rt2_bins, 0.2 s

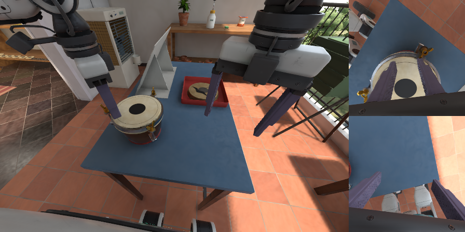R 363 -103 190, 0 0 -100, -41 -91 0, 110. L 392 241 154, 0 1 -100, 71 70 0, 45. Base. Head 8 46. Camera 150 11 405, 69 10 -72, 14 -99 0

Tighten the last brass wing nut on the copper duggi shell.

0 128 128 128 128 128 128 35 120 133 128 128 128 128 166 128 128 128 128 128
